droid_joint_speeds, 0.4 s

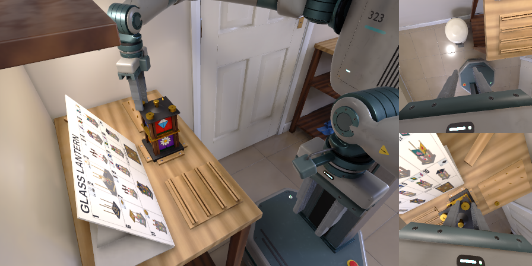R joints 94 60 -100 99 91 -83 74, 600 -407 187, 0 0 -100, -57 -82 -1, 34. L joints 88 38 -94 138 85 -88 103, 407 140 178, 0 0 -100, 6 -100 0, 46. Torso joints 756. Base. Camera 719 265 630, -33 -67 -66, -90 45 -1

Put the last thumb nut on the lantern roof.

[0.04, 0.00, 0.02, 0.01, 0.03, -0.05, 0.01, 0.73, 0.00, 0.00, 0.00, 0.00, 0.00, 0.00, 0.00, 0.64, 0.000, 0.000, 0.000, 0.000]
